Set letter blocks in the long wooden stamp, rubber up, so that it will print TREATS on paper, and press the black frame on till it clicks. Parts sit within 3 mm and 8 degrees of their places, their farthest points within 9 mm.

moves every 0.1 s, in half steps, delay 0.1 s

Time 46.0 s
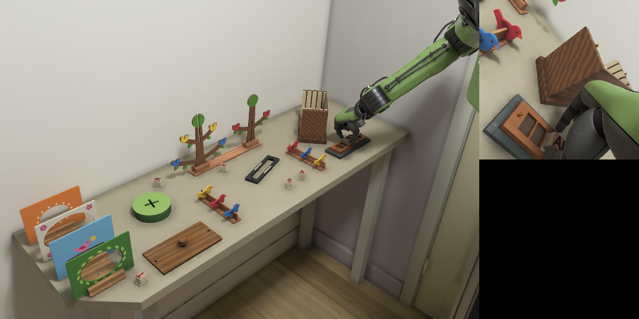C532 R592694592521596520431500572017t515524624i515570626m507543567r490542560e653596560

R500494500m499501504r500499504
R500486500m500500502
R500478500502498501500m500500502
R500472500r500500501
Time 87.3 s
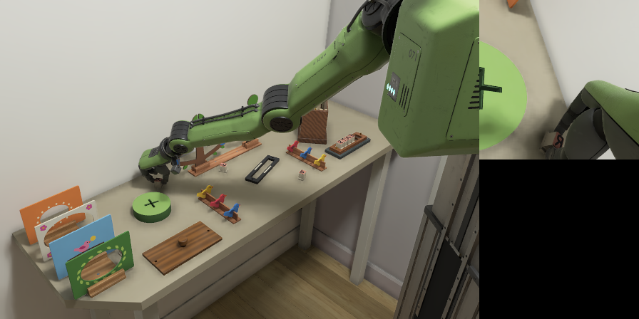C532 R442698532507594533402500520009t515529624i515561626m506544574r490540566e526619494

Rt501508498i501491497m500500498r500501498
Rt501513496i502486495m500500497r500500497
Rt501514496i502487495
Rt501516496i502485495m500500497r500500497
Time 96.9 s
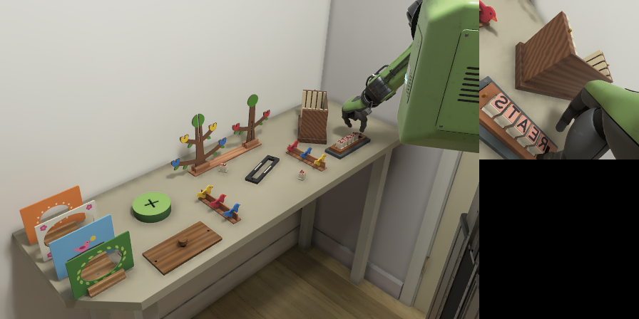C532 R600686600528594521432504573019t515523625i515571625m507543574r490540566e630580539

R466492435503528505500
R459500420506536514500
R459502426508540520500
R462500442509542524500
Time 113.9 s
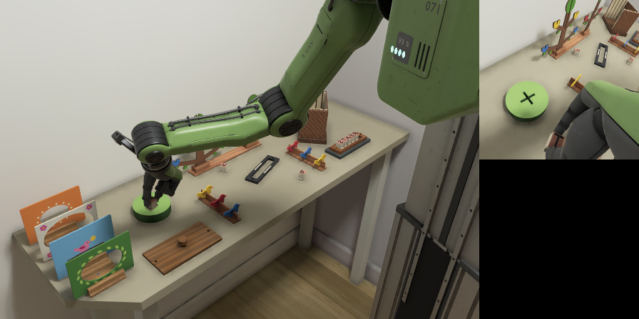C532 R450669473467594492549525584008t515530624i516561625m506545562r490543556e524611475

hold
hold
hold
R500498500
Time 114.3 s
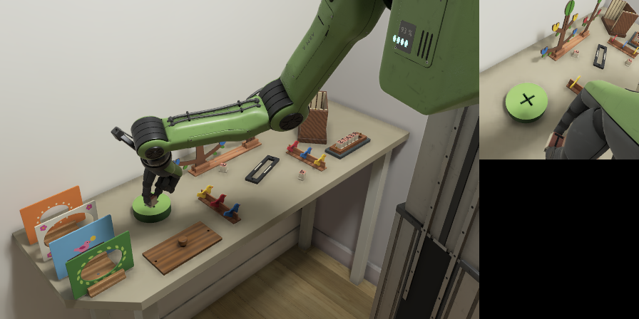C532 R451668473467594491549525583008t515530624i516561625m506545562r490543556e524607475

hold
R506502508502500501500
R516510522504498499500
R531520541507496498500
R544530558509494497500t503514496i502487496
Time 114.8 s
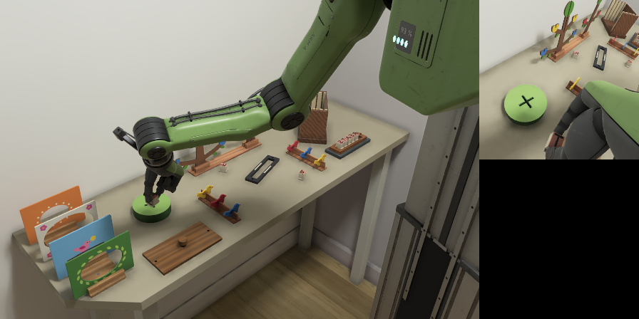C532 R452668475467594493549524584008t515530624i516561625m506545562r490543556e525608476

R555534572512492495500
R562534581514488496500
R567530585514488494500
R571526588514486494500
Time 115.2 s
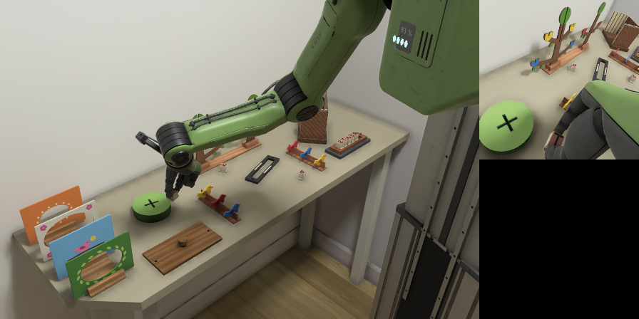C532 R463675490470595498544515589007t517531624i516561626m506545562r490543556e535607486

R573522586515484492500
R575516587513484492500
R575512587513484492500
R576506585514482490500t501512496i502485495
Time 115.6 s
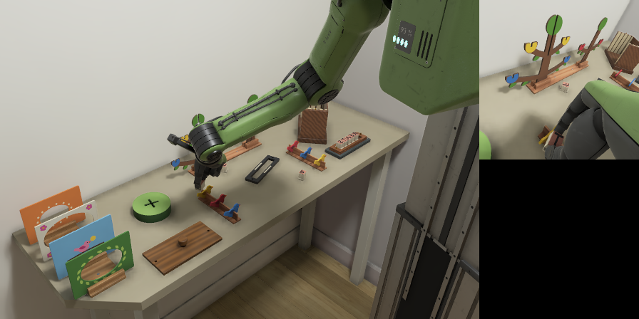C532 R479680509475597505534503594007t517531624i516561626m506545562r490543556e546602498

R578502584512480489500
R581498583511478487500
R581492581511476487500
R583486577509474484500
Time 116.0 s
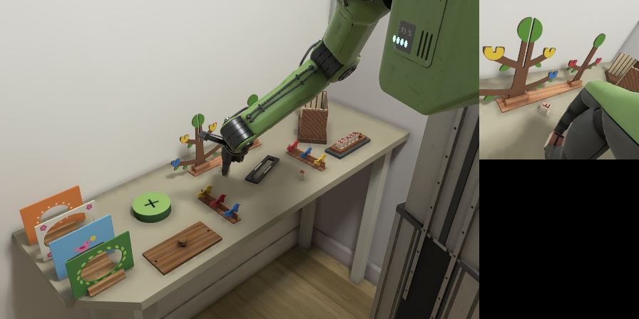C532 R496681527482598511520493598007t517531624i516561626m506545562r490543556e557592511

R582484572508474482500
R581482568506474481500
R572480557504476482500
R557482544503480484500
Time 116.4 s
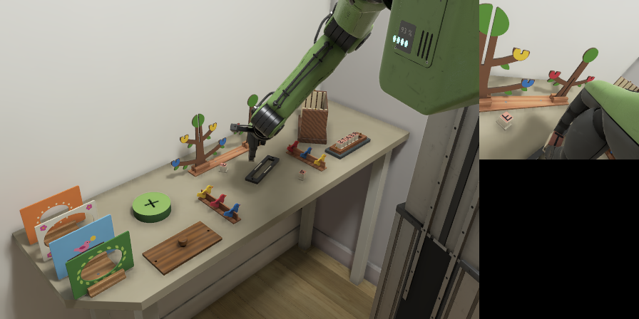C532 R513678543492599514499486599007t517531623i516561626m506545562r490543556e564578522

R538488527502488488500
R518496510
hold
R501500498500500500500t500512497
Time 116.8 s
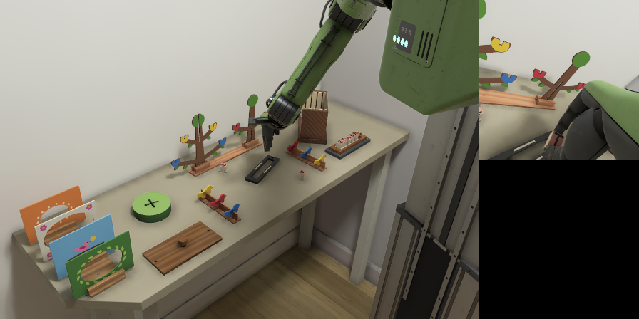C532 R522676550499599515488485598007t517531623i516561626m506545562r490543556e566570526

hold
B497500501
B490500503
B479500507
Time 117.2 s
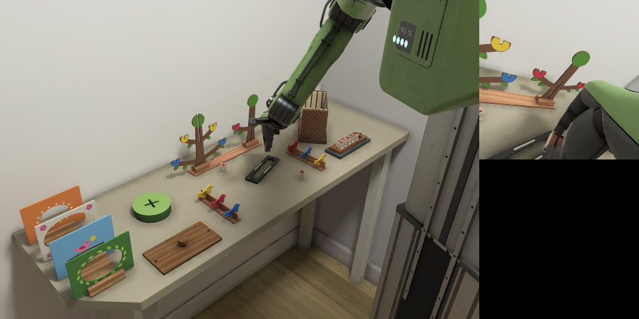C532 R523676550499599514488486598008t516530624i516561626m506545562r490543556e566570526

B467500511
B457500514
B449499517
B442499520
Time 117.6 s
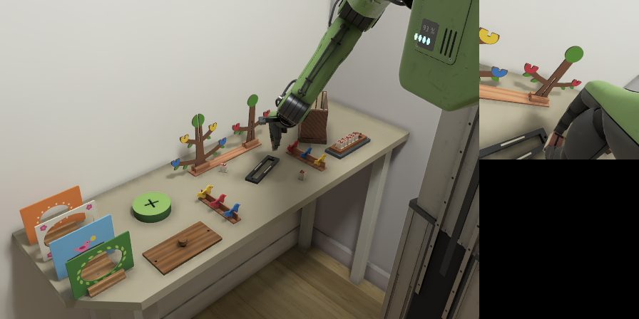C532 R530676553499599515485485598008t516530624i516561626m506545562r490543556e574570531

B437499520
R498500499 B433499521
B433499523
B434499523
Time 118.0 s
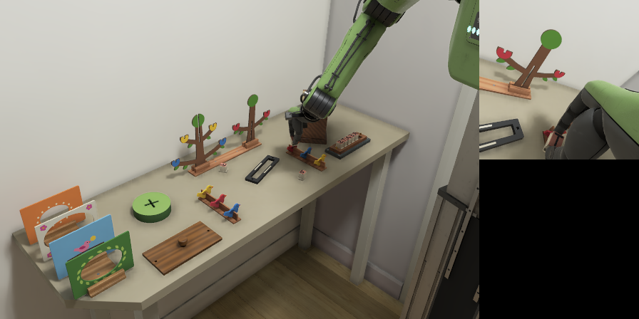C532 R546676561498599514479485597008t516530624i516561626m506545562r490543556e591570542

B437499521
B442499520
B449499518
R498500499 B457499515
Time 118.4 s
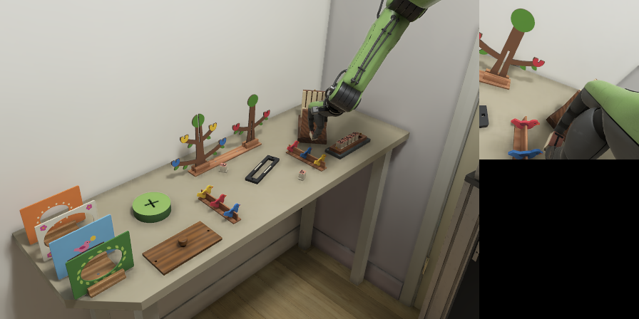C532 R561676570496599514473485595008t516530624i516561626m506545562r490543556e608570554

B467499510
B478500506
B489500502
hold
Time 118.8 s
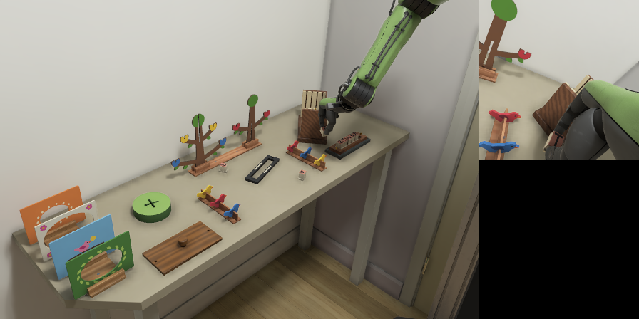C532 R570676576496599514469486594008t516530624i516561626m506545562r490543556e617570561

hold
hold
hold
hold
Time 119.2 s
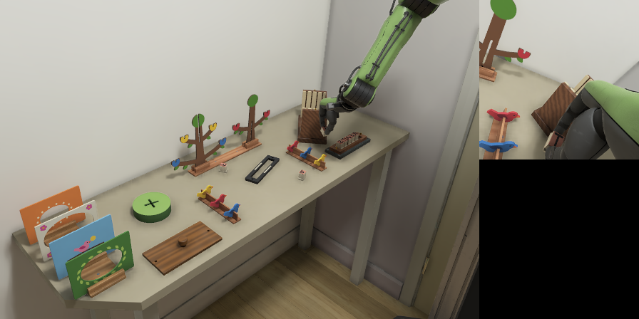C532 R570676576496599514469485594008t516530624i516561626m506545562r490543556e617570561

hold
hold
hold
R517506505500496494500
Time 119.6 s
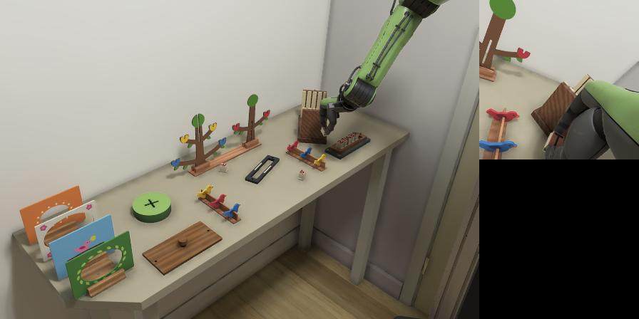C532 R570676576496599514469485594008t516530624i516561626m506545562r490543556e617570561

R539516515498490487500
R563524526497484478500
R581528534494478473500
R594530541490474472500
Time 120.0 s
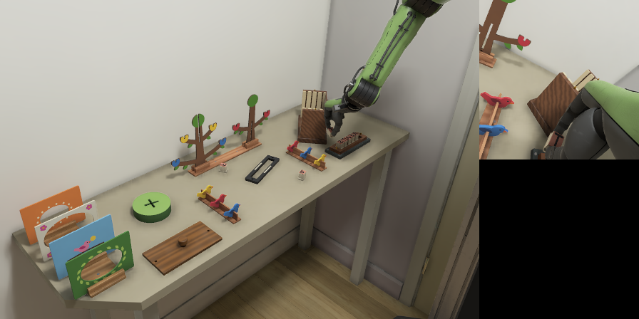C532 R578679579505599513462490592008t516530624i516561626m506545562r490543556e620570561

R594530547488474473500
R576528552482478484500
R552526553477482495500
R530518552474488502500
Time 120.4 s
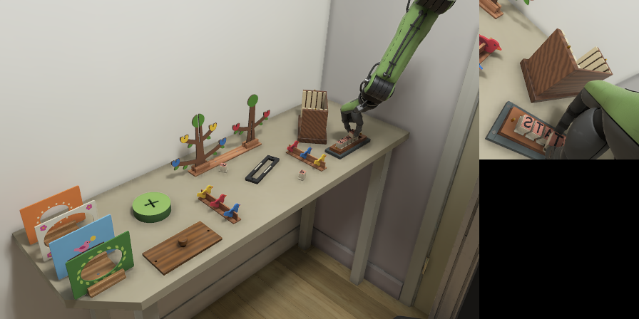C532 R597685588521598506445507584008t516530624i516561626m506545562r490543556e627568562

R513508544472492508500
R507498538471494512500
R508490534473494512500
R509480530473496512500
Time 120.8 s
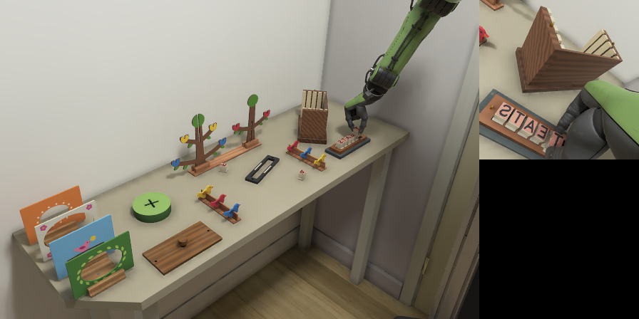C532 R601687598517598487439520576008t516530624i516561626m506545562r490543556e629570561

R513474525475496511500
R511474518480496510500
R509478511485496508500
R505486504490498505500
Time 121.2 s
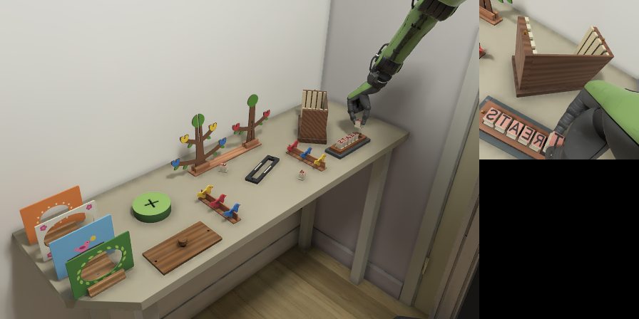C532 R603682603510595470434528570008t516530624i516561626m506545562r490543556e628572560

hold
R501500498
hold
hold
R500510500e499508502
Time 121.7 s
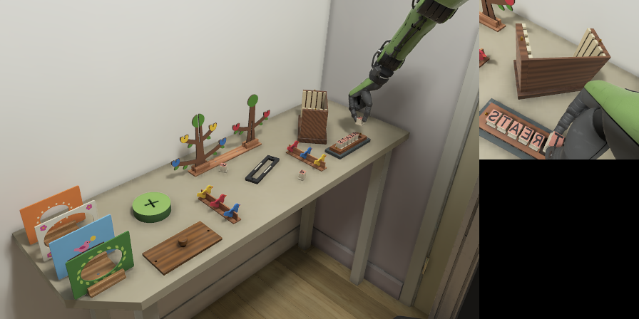C532 R604681603508594466433530568008t516530624i516561626m506545562r490543556e628573559

R500524500e499522502
R500532500e499532502
R500528500e499528502
R500516500e499514502
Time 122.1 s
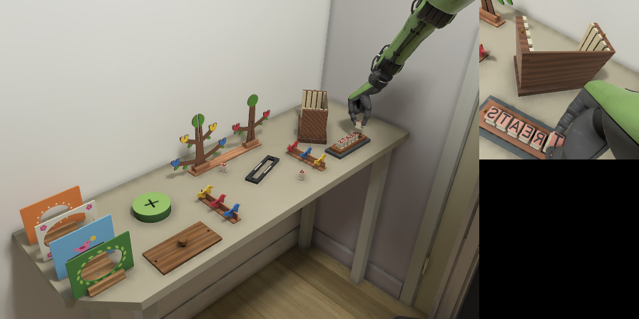C532 R604685603508594466433530568008t516530624i516561626m506545562r490543556e628577559

hold
R500498500
hold
hold
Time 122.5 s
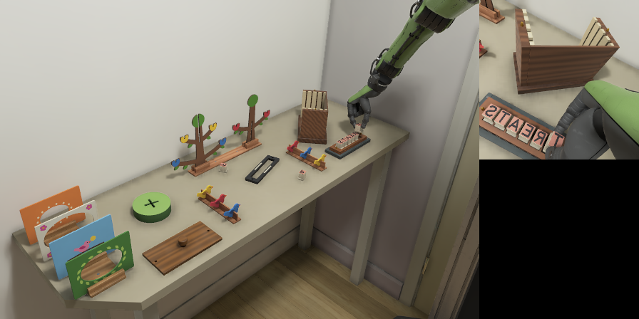C532 R604687603508594466433530568008t516530624i516561626m506545562r490543556e628579559

R501506503501500503500
R501512503503498505500
R502518501504498506500
R501520498504500506500
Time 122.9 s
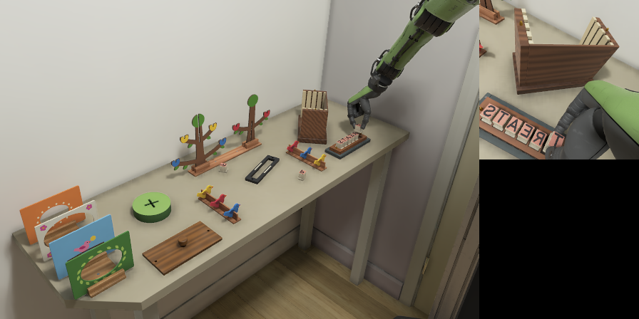C532 R604688604507594467432528568008t516530624i516561626m506545562r490543556e628582558

R501518496504500506500
R503514499
R501508498
R500504500502500501500
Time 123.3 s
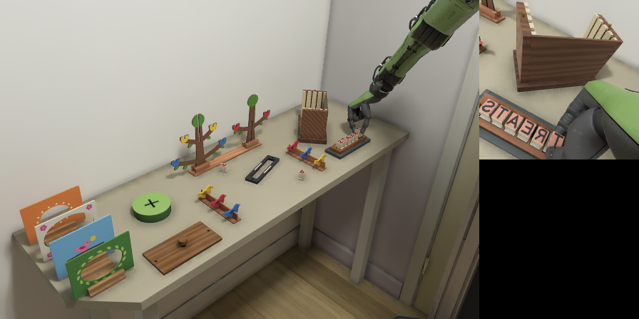C532 R604692604503595470431524568008t516530624i516561626m506545562r490543556e626589553

R502504501
R501504498502500501500
R501504498
hold
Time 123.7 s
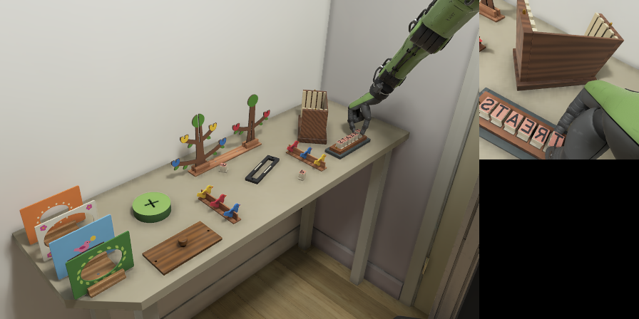C532 R604693604503596471431523569008t516530624i516561626m506545562r490543556e626591552

R500502500
hold
hold
hold
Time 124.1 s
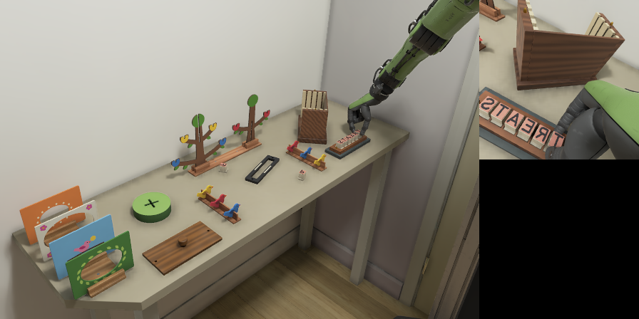C532 R604693604503596471431523569008t516530624i516561626m506545562r490543556e625592551

R500500500500500500500t500506499i501492498
Rt499500500i500499500
Rt500499500i500502500
Rt500498500i500503500
Rt501497500i500504500
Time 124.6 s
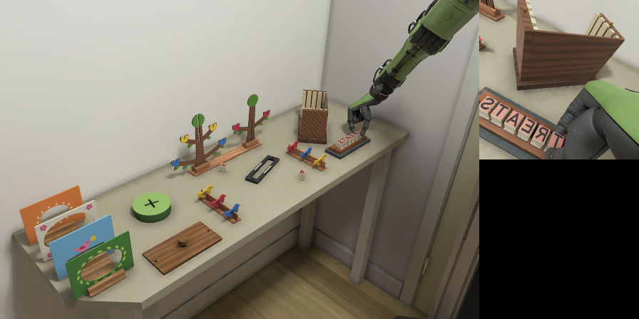C532 R604694604503596471431523569010t516528624i516563626m506545562r490543556e625592551

Rt500493500i499508500m500500502r500499503
Rt499495500m500499507r500499505
Rt499497500i499506499m500498508r500499505
Rm500499508r500499506
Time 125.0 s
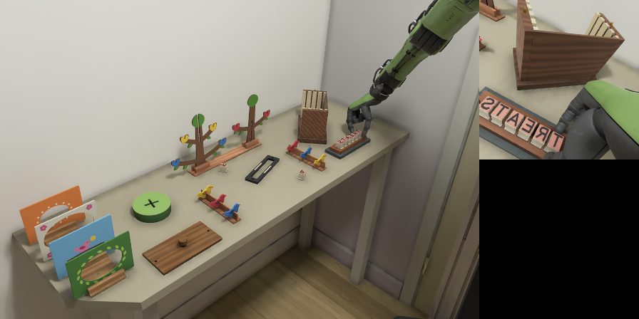C532 R604693604503596471431523569018t516523624i515569626m507544566r490542559e625592551

R500500500i500503499m500500505r500499505
R500496500498500499500i500501500m500500502r500499505
R500486500496500499500i500499500m500500502
R499476502495498496500
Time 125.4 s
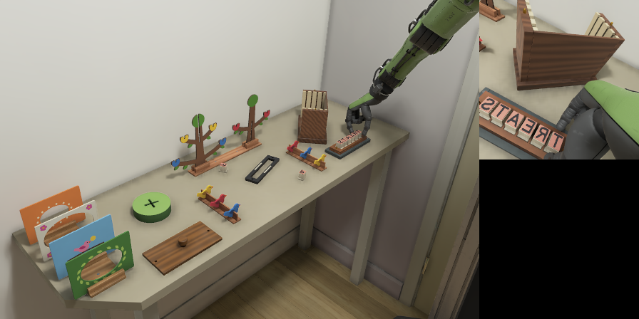C532 R604693604503595470431524569020t515523624i515572625m507543573r490540565e625591552

R499472502494498494500
R500476500
R501488498497500497500
hold
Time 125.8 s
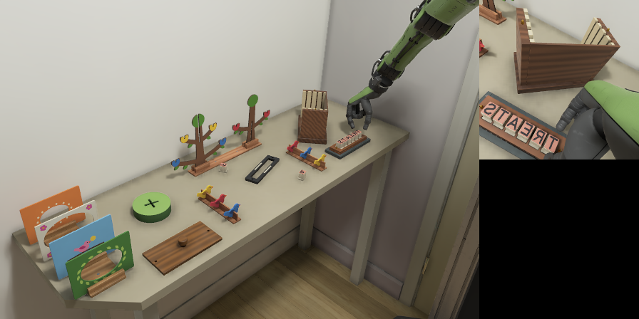C532 R604688604506594467431528567019t515523624i515571625m507543574r490540566e628583557

hold
R499498502
hold
hold
hold
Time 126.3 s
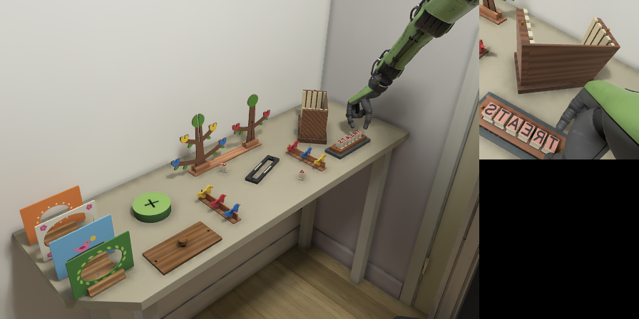C532 R604688604507594467431529567019t515523624i515571625m507543574r490540566e628582558

R500498500
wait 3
Rt500499501i500501501
Rt499492502i499510502
Rt499480502i499522502
Rt500471499i500528499
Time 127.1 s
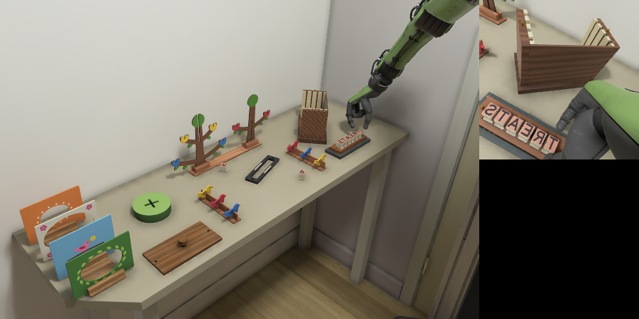C532 R604688604507594467431529567023t515521625i515574626m507543574r490540566e628582558

Rt501473497i501524496
hold
Rt500492498
hold
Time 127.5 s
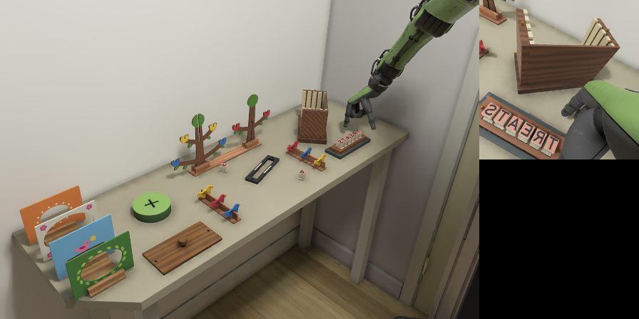C532 R604688604507594467431529567067t515490624i515601625m507543574r490540566e628582558

hold
Rt500508501i500493500
Rt500511501i500489500
Rt500513501
Rt500511498i500490491
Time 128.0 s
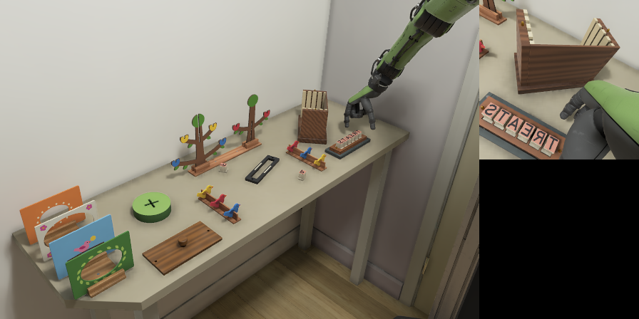C532 R604688604507594467431529567056t515497624i515592626m507543574r490540566e628582558

Rt500511492i500488483
Rt500513483
Rt501510493i500501503
Rt499500497i500500498
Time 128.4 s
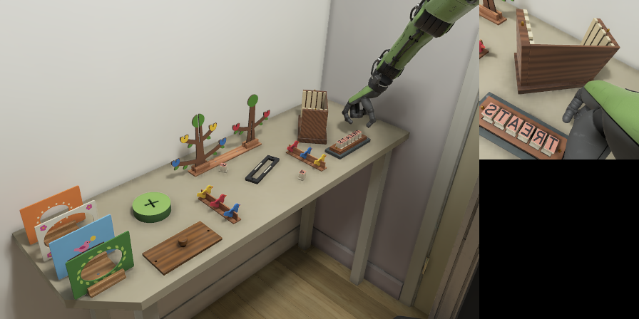C532 R604688604507594467431529567034t516512614i515579610m507543574r490540566e628582558

Rt500501496
Rt499502497i500495494r500500499
Rt499500497i500500497r500499500
Rt500500501i500499499r500499500
Rt500503500i500496498m500500498r500500499
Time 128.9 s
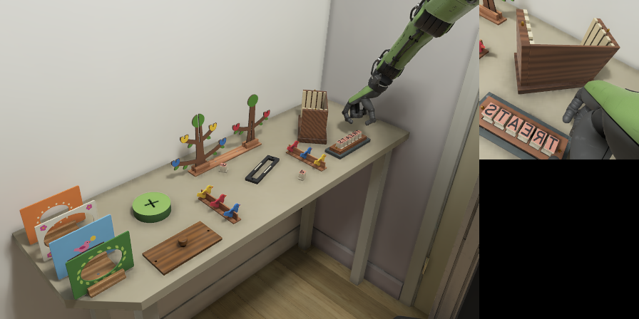C532 R604688604507594467431529567031t515515611i516578609m507543574r490540566e628582558

Rt501500500i500499500m500501500r500501500
Rt500503499i500497499m500500499r500501499
Rt501499497i500503500m500500502r500500501
hold
R498488499499500497500
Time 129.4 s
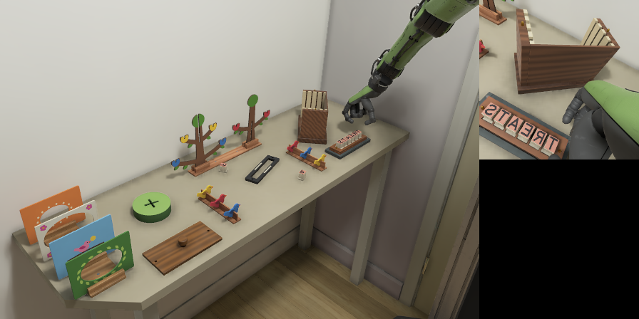C532 R604688604507594467431529567029t516516609i516577608m507543574r490540566e628582558

R494470500496500492500
R489476494501502490500
R483508482514504490500
R476532471524508491500
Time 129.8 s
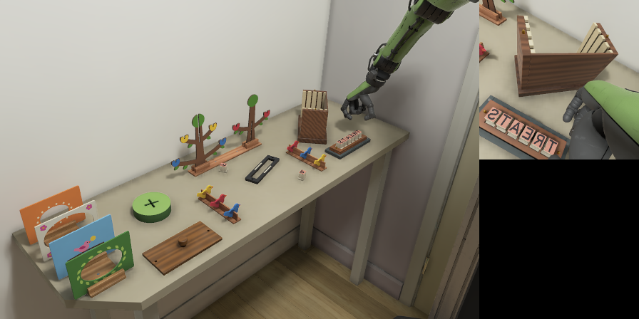C532 R603684603512594467434532568031t516515608i516579608m507543575r490540566e627574562

R476538465530508493500
R479532462530508493500
R481522460530510493500
R482510457532510493500
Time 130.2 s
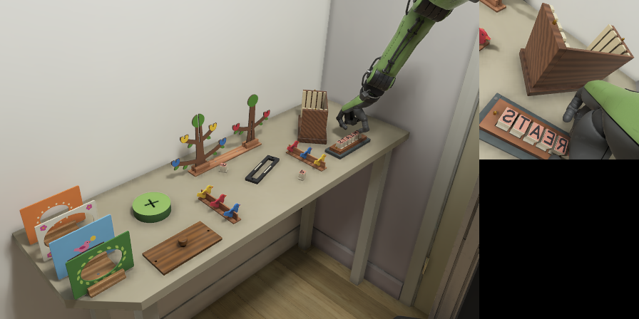C532 R598691596515598486440520577031t516515608i516579608m507543575r490540566e627573563

R486498451532510493500
R479490441521498492500
R465486426507480492500
R443478423499472496500
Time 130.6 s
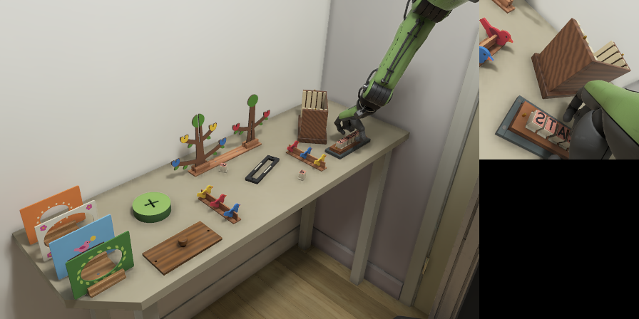C532 R593691585520598504441509581031t516515608i516579608m507543575r490540566e626574562

R421464437504478501500
R418458455509486505500
R431460465511492506500
R455472477509496505500
